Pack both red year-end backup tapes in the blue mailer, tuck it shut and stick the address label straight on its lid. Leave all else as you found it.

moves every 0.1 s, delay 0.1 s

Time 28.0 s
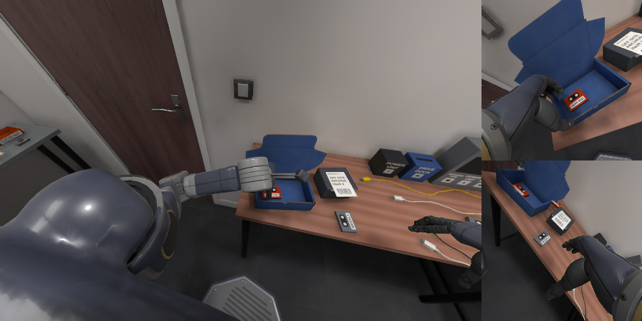C548 R618609274500600500481500598096t515488623i521606624m504606625r487607622l472604602e607609195 L526619327519598497485499401062t515492625i521415626m504414626r488414622l472412609e450612321

B500479549
B501476557
B501473564
B501470569
B501469573
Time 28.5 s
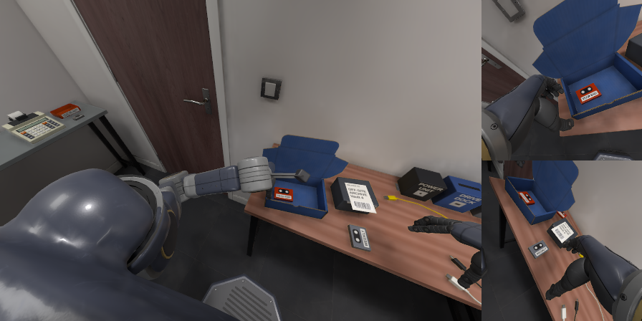C548 R618609274500600500481500598096t515488623i521606624m504606625r487607622l472604602e606609194 L525619327519598497485499401062t515492625i521415626m504414626r488414622l472412609e450612323

B502468576
B502468577
B502468575
B502470571
B501472566
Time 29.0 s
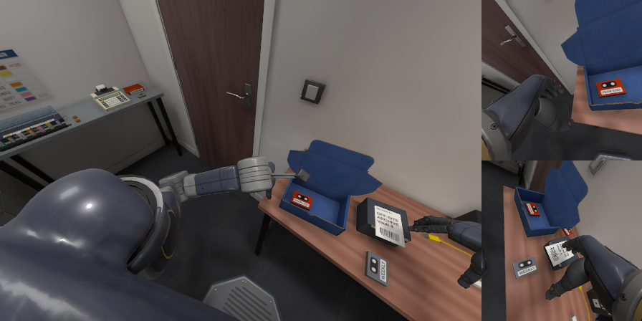C548 R618609274500600500481500598096t515488623i521606624m504606625r487607622l472604602e605609194 L525619327519598497485500401062t515492625i521415626m504414626r488414622l472412609e450612323

B501475559
B500479551
B500483542
B500487532
B500491521
